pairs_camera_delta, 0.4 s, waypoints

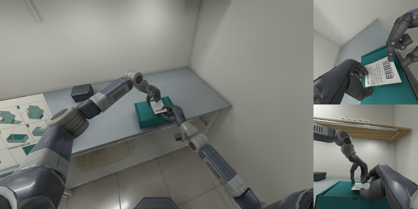R 38 39 651, -69 -7 72, 9 -100 -1, 9, tips 15 29 125, 16 63 125, 7 43 74, -10 40 66, -21 39 59. L -23 -17 731, -7 69 72, -79 41 -47, 36, tips 15 -21 124, 21 -71 125, 4 -73 126, -13 -73 122, -28 -75 109. Base. Camera 1396, 0 -71 -71

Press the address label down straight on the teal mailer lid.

R: position x=+0 y=-1 z=+2 rotation rx=-0.1 ry=+0.0 rz=-0.1 grip=-1 thumb thumb_x=+0 thumb_y=+0 thumb_z=+0 index index_x=+0 index_y=-1 index_z=+0 middle middle_x=+0 middle_y=+0 middle_z=+1 ring ring_x=+0 ring_y=+0 ring_z=+0 little little_x=+0 little_y=+0 little_z=-1 | L: position x=-4 y=+6 z=+8 rotation rx=-0.5 ry=-1.1 rz=+0.5 grip=+5 thumb thumb_x=+0 thumb_y=+0 thumb_z=+0 index index_x=-1 index_y=-10 index_z=+1 middle middle_x=+0 middle_y=+0 middle_z=+0 ring ring_x=+0 ring_y=+0 ring_z=+0 little little_x=+0 little_y=-1 little_z=+0 | base forward=+0 left=+0 turn_left=+0.0
